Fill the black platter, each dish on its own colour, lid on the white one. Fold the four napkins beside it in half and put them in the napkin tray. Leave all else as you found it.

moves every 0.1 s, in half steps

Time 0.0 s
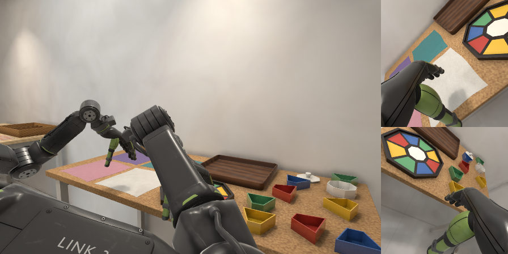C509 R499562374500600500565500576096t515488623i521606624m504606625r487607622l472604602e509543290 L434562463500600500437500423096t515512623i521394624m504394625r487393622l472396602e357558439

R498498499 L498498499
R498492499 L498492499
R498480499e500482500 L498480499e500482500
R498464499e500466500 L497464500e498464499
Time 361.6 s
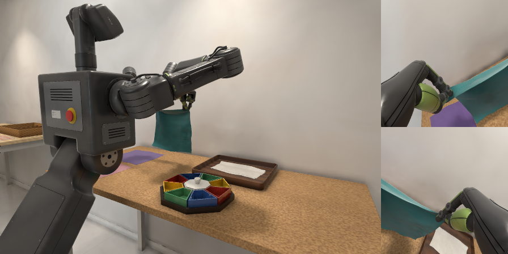C509 R496516533507597523551476583000t513558620i523544624m506565623r490543556l478542551e532472445 L451515564519597516449523417000t513456620i522458623m507447622r490457556l478459551e373523551

hold
hold
hold
hold
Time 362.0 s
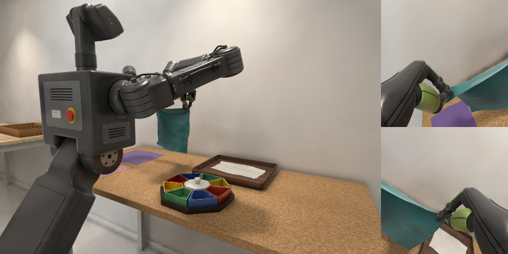C509 R496515533507597523551476583000t513558620i523544624m506565623r490543556l478542551e532471445 L451515564519597516449524417000t513456620i522458623m507447622r490457556l478459551e373523551

hold
hold
hold
hold
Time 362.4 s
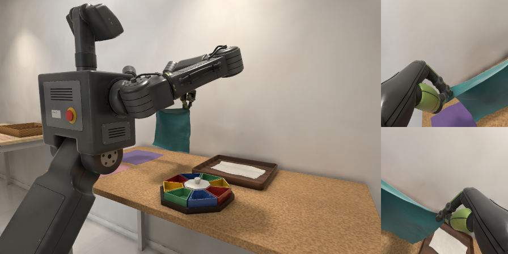C509 R496515533507597523551476583000t513558620i523544624m506565623r490543556l478542551e532471445 L451515564519597516449524417000t513456620i522458623m507447622r490457556l478459551e373523551

hold
L499498498
hold
hold
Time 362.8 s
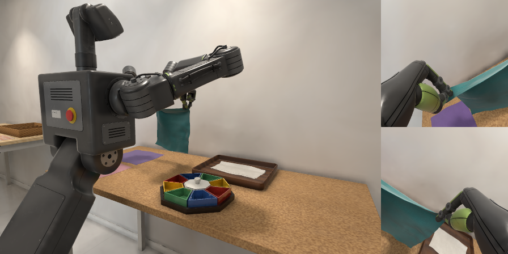C509 R496515533507597523551476583000t513558620i523544624m506565623r490543556l478542551e532471445 L451515564519597516449524417000t513456620i522458623m507447622r490457556l478459551e373523551

hold
hold
hold
hold
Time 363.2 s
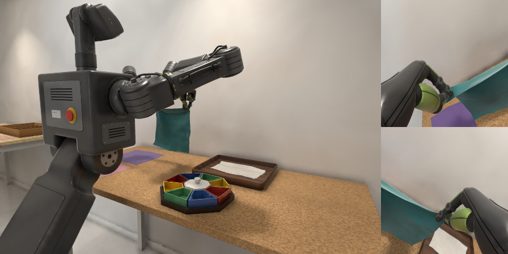C509 R496515533507597523551476583000t513558620i523544624m506565623r490543556l478542551e532471445 L451515564519597516449524417000t513456620i522458623m507447622r490457556l478459551e373523551

hold
hold
hold
hold
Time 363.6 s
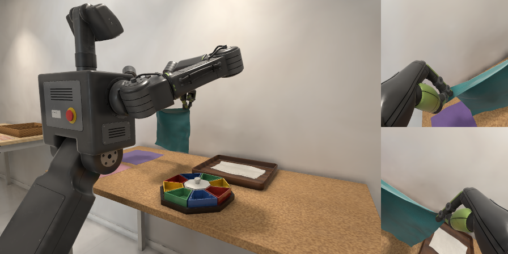C509 R496515533507597523551476583000t513558620i523544624m506565623r490543556l478542551e532471445 L451515564519597516449524417000t513456620i522458623m507447622r490457556l478459551e373523551

hold
hold
hold
hold
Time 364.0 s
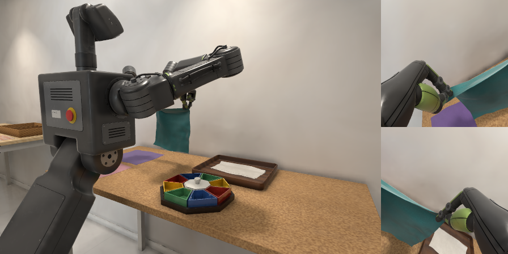C509 R496515533507597523551476583000t513558620i523544624m506565623r490543556l478542551e532471445 L451515564519597516449524417000t513456620i522458623m507447622r490457556l478459551e373523551

hold
B500497500
B500489500
B500479500
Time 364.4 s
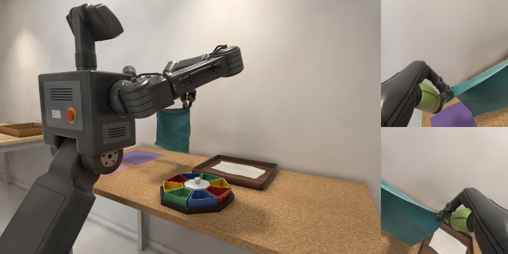C509 R497515533507597523551476583000t513558620i523544624m506565623r490543556l478542551e534471444 L452515564519597516449524417000t513456620i522458623m507447622r490457556l478459551e374523550

B500469500
B500461500
B499453500
B499447500
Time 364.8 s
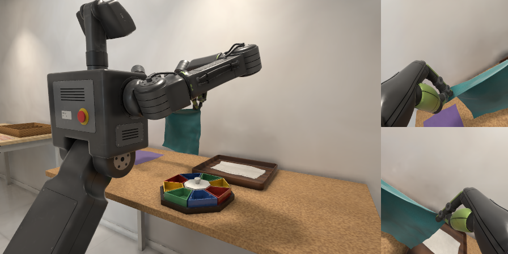C509 R509515525507597523551476583000t513558620i523544624m506565623r490543556l478542551e548472435 L464515556519597516449524417000t513456620i522458623m507447622r490457556l478459551e389523541

B500442500
B500438500
B500436500
B499436500
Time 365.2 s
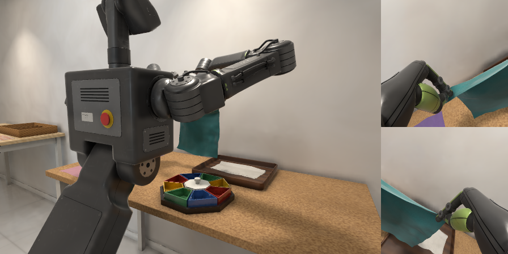C509 R533515510507597523551476583000t513558620i523544624m506565623r490543556l478542551e569471422 L488515541519597516449524417000t513456620i522458623m507447622r490457556l478459551e410523527

B500437500
B500441500
B500446500
B499452500
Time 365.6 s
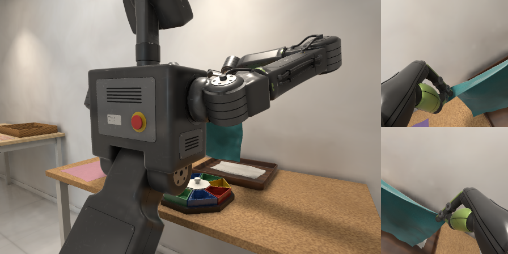C509 R553515497507597524551476583000t513558620i523544624m506565623r490543556l478542551e591471408 L508515528519597517449524417000t513456620i522458623m507447622r490457556l478459551e432523514

B499460500
B500468500
B500477500
R497498502 B500487500
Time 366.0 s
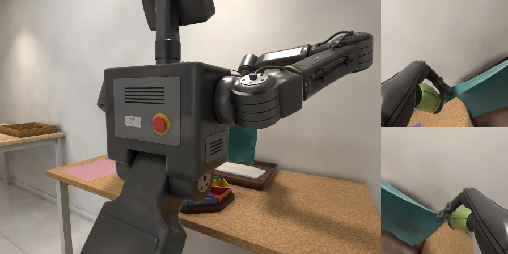C509 R567515488507597524551476583000t513558620i523544624m506565623r490543556l478542551e603471400 L522515519519597517449524417000t513456620i522458623m507447622r490457556l478459551e444523506

hold
hold
hold
hold
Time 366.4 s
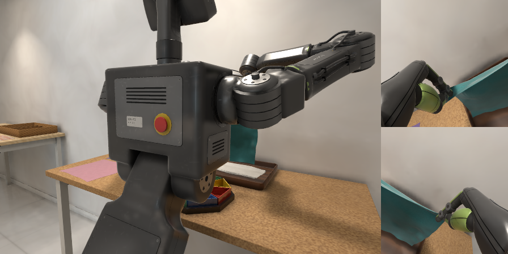C509 R568515488507597523551476583000t513558620i523544624m506565623r490543556l478542551e604471400 L523515519519597516449524417000t513456620i522458623m507447622r490457556l478459551e445523505

hold
hold
hold
hold
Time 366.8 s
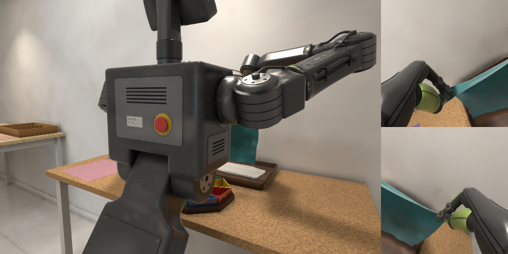C509 R569515488507597523551476583000t513558620i523544624m506565623r490543556l478542551e604471399 L524515518519597516449524417000t513456620i522458623m507447622r490457556l478459551e445523505

hold
hold
hold
hold
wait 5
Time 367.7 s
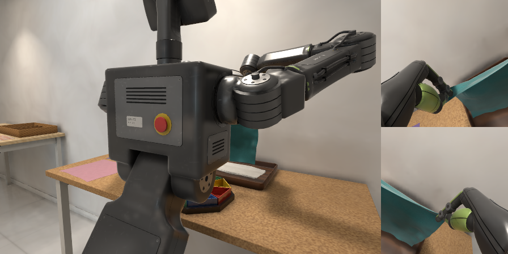C509 R568515488507597523551476583000t513558620i523544624m506565623r490543556l478542551e604471399 L523515519519597516449524417000t513456620i522458623m507447622r490457556l478459551e445523505

R497504495 L500504496
R496510490 L497512492
R495516489498500501500 L496522490498500501500
R494520487 L496526490
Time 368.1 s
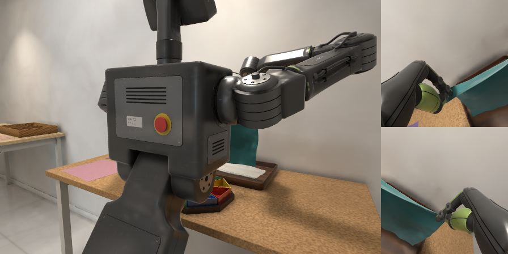C509 R568518486507597523551477583000t513558620i523544624m506565623r490543556l478542551e605472399 L523518517518597516449523417000t513456620i522458623m507447622r490457556l478459551e444525505

R493522485498500501500 L496528490
R492524484498500501500 L497530488498500501500
R494526487498500501500 L497532488
R496530490497500502500 L497534488498500501500
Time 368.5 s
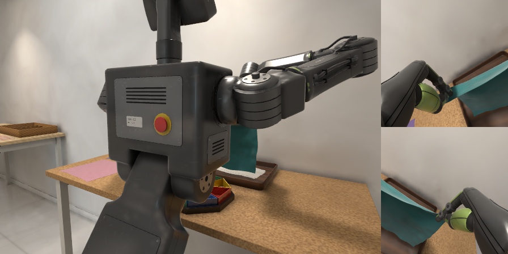C509 R566524484506598521551479583000t513558620i523544624m506565623r490543556l478542551e606475399 L523526515518597515449522417000t513456620i522458623m507447622r490457556l478459551e442529503

R498530497 L495534489
R501528502 L496532490498500501500
R504528507498500501500 L500532496
R507524512 L502532499498502501500
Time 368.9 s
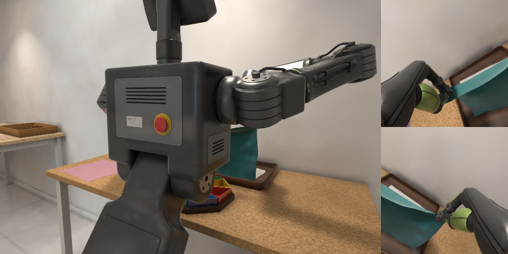C509 R567531485505598520551481584000t513558620i523544624m506565623r490543556l478542551e606478401 L522533514517598514449521417000t513456620i522458623m507447622r490457556l478459551e440533501

R509522515498500501500 L502532503
R512518519 L504532507498500501500
R513518520 L507530512
R513516520 L512526516498500501500
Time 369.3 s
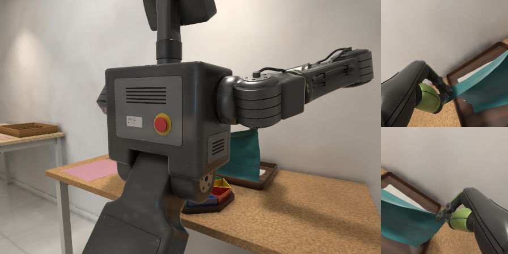C509 R570535489504598519551482584000t513558620i523544624m506565623r490543556l478542551e606481403 L524540517516598512448519417000t513456620i522458623m507447622r490457556l478459551e438537500

R513516520498500501500 L514522519
R513516520 L514520522
R513516520 L514518522498500501500
R513514520 L514518522
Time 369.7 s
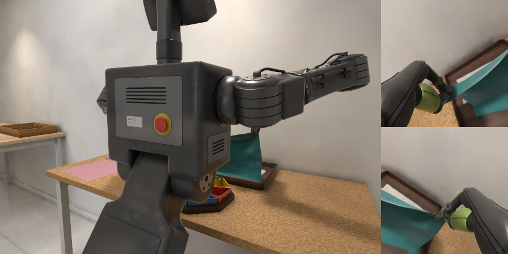C509 R573539494504598518551483584000t513558620i523544624m506565623r490543556l478542551e606483405 L527545522515598511448517416000t513456620i522458623m507447622r490457556l478459551e439538499

R513516520 L515518524
R513516520 L515518524
R513516520 L514518522
R512516519498502501500 L515520521500500500500
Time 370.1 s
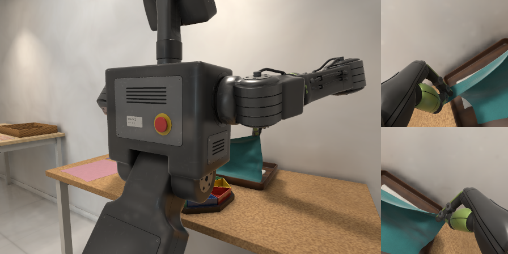C509 R576543499504598518552483584000t513558620i523544624m506565623r490543556l478542551e605486408 L530549527515598511448517416000t513456620i522458623m507447622r490457556l478459551e440539499

R512516519 L515520521
R513516520 L514520522e510498501
R513518520 L514518522500500500500
R512518519 L515518524
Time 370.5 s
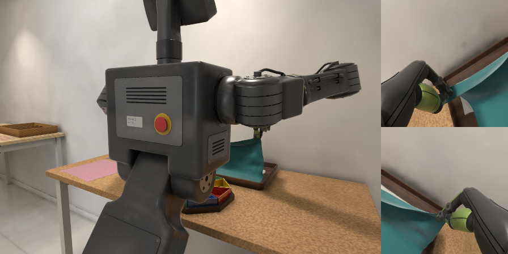C509 R579548503504599517552484584000t513558620i523544624m506565623r490543556l478542551e604488410 L534554532515598510448516416000t513456620i522458623m507447622r490457556l478459551e442539499

R512516519 L514520522498500501500
R513516520 L514520522
R513518520498500501500 L515518521
R512518519 L514518522
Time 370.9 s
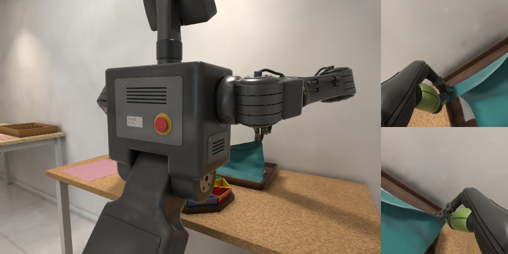C509 R581552508503599516552485584000t513558620i523544624m506565623r490543556l478542551e603491413 L537559537514599509448515416000t513456620i522458623m507447622r490457556l478459551e445540498

R512518519 L514520522
R512518519e491506515 L514520522500500500500
R512516519 L513520520
R510514520501500502500 L513518520
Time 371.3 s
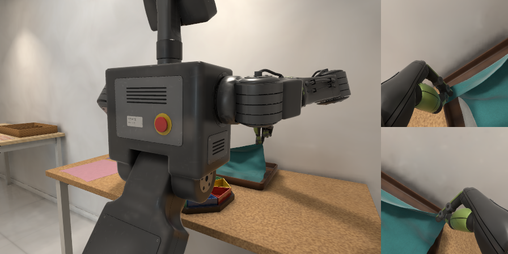C509 R584556513503599516552485584000t513558620i523544624m506565623r490543556l478542551e601493416 L540564542514599509448515416000t513456620i522458623m507447622r490457556l478459551e448540498

R511516517 L512518519500500500500
R509514515500500500500 L509516515
R506510510 L509512511
R504506507 L507506507500500500500
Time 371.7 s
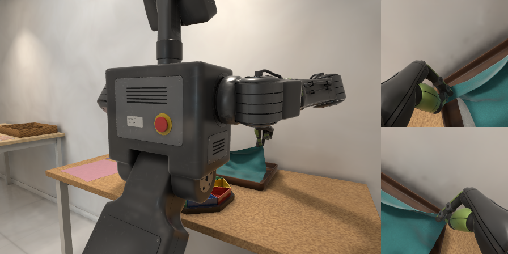C509 R586559516502599516552486584000t513558620i523544624m506565623r490543556l478542551e600495418 L542568546514599508448514416000t513456620i522458623m507447622r490457556l478459551e451541497

R504502502500500500500 L502502503
hold
hold
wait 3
R497500492498500501500 L497498495
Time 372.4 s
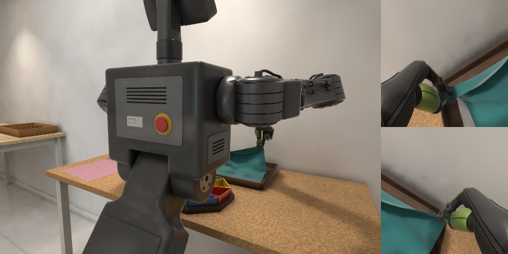C509 R586559516502599515552486584000t513558620i523544624m506565623r490543556l478542551e600496419 L543568546513599508448514416000t513456620i522458623m507447622r490457556l478459551e452541497

R493500485 L495498489498500501500
R492500479498500501500 L493498485
R491502475 L494498483498500501500
R490504473498500501500 L493500481497498502500
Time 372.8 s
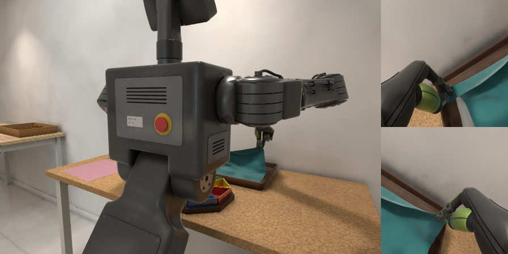C509 R585560513502599514552487584000t513558620i523544624m506565623r490543556l478542551e601495417 L541568544513599507447513416000t513456620i522458623m507447622r490457556l478459551e451541497

R489506471497500502500 L492502479
R489506471 L492502479497500502500
R489508471497498502500 L492502479
R490510473497500502500 L493502478497500502500
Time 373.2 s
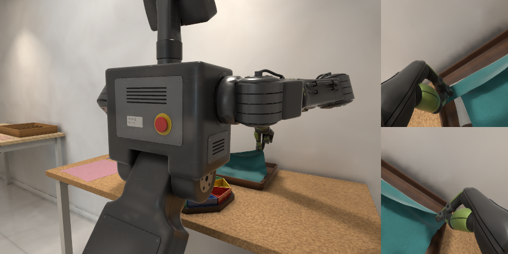C509 R583562507500599512552490585000t513558620i523544624m506565623r490543556l478542551e603496414 L540569540511599505448510415000t513456620i522458623m507447622r490457556l478459551e449543496

R490514473497500502500 L492506479
R489514474497500502500 L493508481497500502500
R490514476 L493508481
R490514476498500501500 L493506481498500501500
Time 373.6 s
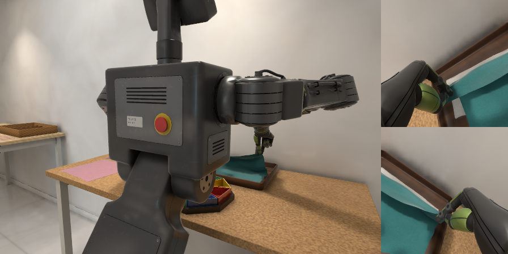C509 R581565502499599510552492585000t513558620i523544624m506565623r490543556l478542551e605497412 L539571536510599503448508415000t513456620i522458623m506447622r490457556l478459551e448544496

R490516476497500502500 L493508481498500501500e493500500
R490516476 L493508481497500502500
R490516476498500501500 L493508481
R490516476497500502500 L491510482498500501500
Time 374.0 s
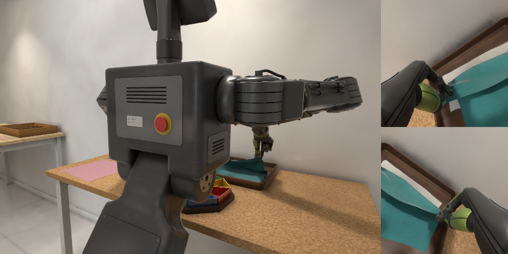C509 R579569497498600508553494585000t513558619i523544624m506565623r490543556l478542551e606498410 L537573532509600501448506415000t513456620i522458623m506447622r490457556l478459551e446545495

R490516476 L491510482498500501500
R490516476 L494510483497500502500
R489518479498500501500 L494510483
R489518479 L494512483
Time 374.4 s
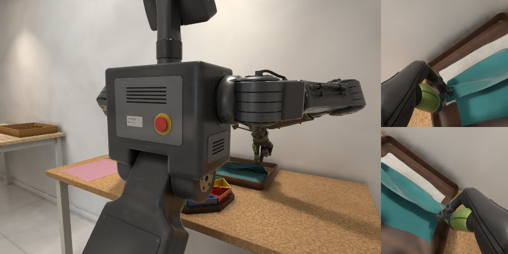C509 R577573492497600507553496585000t513558619i523544624m506565623r490543556l478542551e607500408 L536576528508600499448504415000t513456620i522458623m506447622r490457556l478459551e445546494

R489518479498500501500 L492512484498500501500
R489518479498500501500 L492512484
R489518479 L492510484498500501500
R490516480498500501500 L493510485
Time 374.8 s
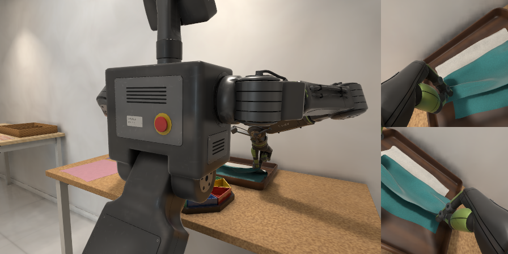C509 R574578487496600506552497585000t513558619i523544624m506565623r490543556l478542551e607503407 L534579525507600498448502415000t513456620i522458623m506447622r490457556l478459551e444548493

R491514482 L494510487
R493510485 L495508492498500501500
R495508489 L496504493
hold
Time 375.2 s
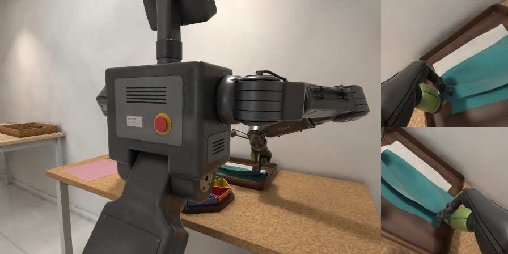C509 R573581485496600505553498585000t513558619i523544624m506565623r490543556l478542551e608504406 L534581523507600497448501415000t513456620i522458623m506448622r490457556l478459551e443549492

hold
hold
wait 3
R498502497498500501500 L498502497
R497508495 L497506495
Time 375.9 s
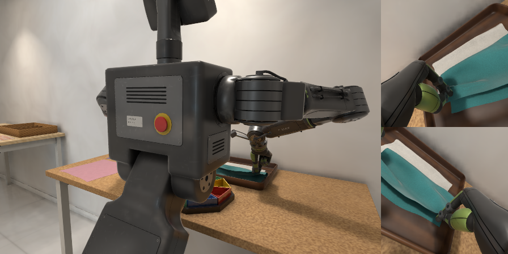C509 R573581484495600504553499585000t513558619i523544624m506565623r490543556l478542551e608505406 L533581523507600497448501415000t513456620i522458623m506448622r490457556l478459551e443549492

R496516493498500501500 L495512492
R494520494498500501500 L495516489500502500500
R494522494496500500500 L495520489
R496520493 L495518492
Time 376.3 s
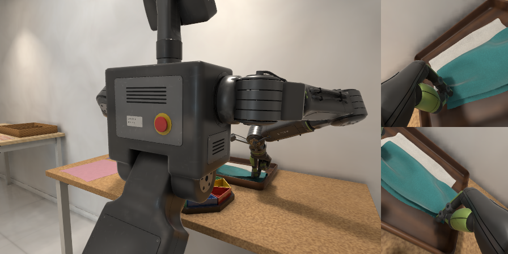C509 R572585483495600502553501585000t513558619i523544624m506565623r490543556l478542551e607507407 L533585521506600497447501415000t513456620i522458623m506448622r490457556l478459551e441551491

R496516493498500501500 L496514493498500501500
R497510495 L497508495
hold
hold
R499498498
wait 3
Rt506517490i495488494l500500501 L499498498t505482491i497509495m499508496r500500501l500500501
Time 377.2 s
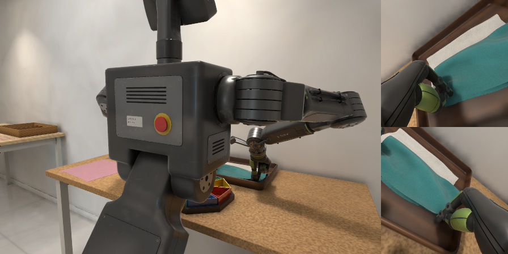C509 R572588482494600502553502585000t513558619i523544624m506565623r490543556l478542551e607508407 L532587521506600496447500415000t513456620i522458623m506448622r490457556l478459551e441552490

Rt504501498i498499499m500493499r500500503l500500503 Lt504494498i500497500m499501499r500500503l500500503
Rt503482503i501510501m500496501r500498505l501498506 Lt502507503i502486502m500493502r500502508l501502507
Rt503479504i501516502m500497502r500497508l501498505 Lt502513504i502482502m500490503r500501506l500502504
Rt503474505i502513503r500498506l500499503 Lt503514505i502486502r500501503l500501502
